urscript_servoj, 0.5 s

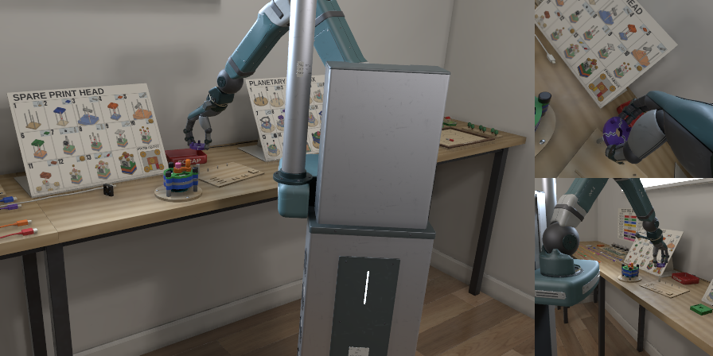R joints -52 27 112 5 0, 394 450 109, -1 -1 -100, 62 79 -1, 51, tips 15 15 124, 24 80 125, 6 81 126. Torso joints 610. Base. Camera -1191 221 558, 94 1 -33, 2 -100 4
servoj([-0.9051, 0.4655, 1.9541, 0.0832, 0.0014])
rq_move(119)
set_thumb([0.015, 0.015, 0.124])
set_index([0.024, 0.080, 0.125])
set_middle([0.006, 0.081, 0.126])
set_torso([0.610])
set_base([0.000, 0.000, 0.0000])

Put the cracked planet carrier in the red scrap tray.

servoj([-0.8267, 0.7609, 1.5240, 0.2085, 0.0005])
rq_move(159)
set_thumb([0.016, 0.024, 0.123])
set_index([0.023, 0.076, 0.125])
set_middle([0.006, 0.077, 0.125])
set_base([0.000, 0.000, -0.0005])
